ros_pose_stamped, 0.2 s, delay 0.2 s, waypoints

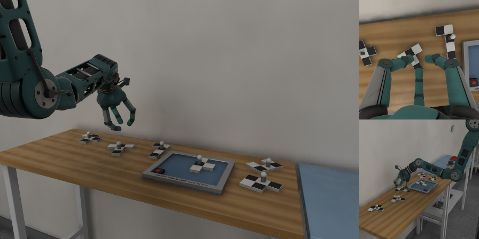R 550 -91 108, 37 -21 -91, -82 -53 -21, 29, tips 0 -23 153, 20 12 152, -20 11 152. Camera -274 -293 328, 97 0 -24, 0 -100 1
pose: {position: {x: 0.5504, y: -0.0906, z: 0.1084}, orientation: {x: 0.848, y: -0.484, z: 0.216, w: 0.001}}
gripper: {position: 0.0290}
thumb: {thumb_x: 0.0000, thumb_y: -0.0227, thumb_z: 0.1525}
index: {index_x: 0.0200, index_y: 0.0116, index_z: 0.1524}
middle: {middle_x: -0.0196, middle_y: 0.0113, middle_z: 0.1522}

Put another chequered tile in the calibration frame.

pose: {position: {x: 0.5512, y: -0.1803, z: 0.0906}, orientation: {x: 0.857, y: -0.467, z: 0.216, w: 0.005}}
gripper: {position: 0.0292}
thumb: {thumb_x: 0.0000, thumb_y: -0.0232, thumb_z: 0.1521}
index: {index_x: 0.0201, index_y: 0.0116, index_z: 0.1523}
middle: {middle_x: -0.0197, middle_y: 0.0114, middle_z: 0.1521}
